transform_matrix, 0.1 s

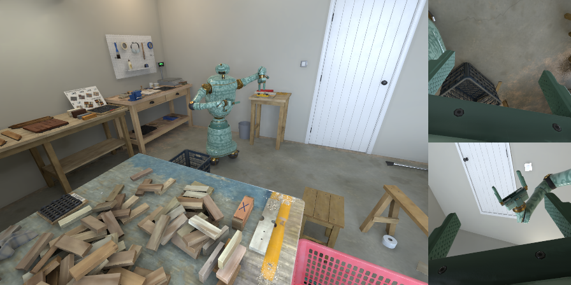R 484 -78 985, 1 100 0, -100 1 0, 110. L 472 299 1056, 23 -15 -96, 92 -30 26, 110. Base. Camera 2159 -1297 1511, -78 44 -44, 50 86 -4
right matrix: 0.001 -1.000 0.006 0.484 -0.002 0.006 1.000 -0.078 -1.000 -0.001 -0.002 0.985; gripper: 0.110
left matrix: 0.323 0.919 0.227 0.472 0.944 -0.296 -0.147 0.299 -0.068 0.262 -0.963 1.056; gripper: 0.110
base: 0.000 0.000 0.000

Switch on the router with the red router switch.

right matrix: 0.002 -1.000 0.006 0.483 -0.001 0.006 1.000 -0.078 -1.000 -0.002 -0.001 0.986
left matrix: 0.323 0.918 0.228 0.472 0.944 -0.296 -0.147 0.298 -0.068 0.263 -0.962 1.057
base: 0.021 0.011 0.000
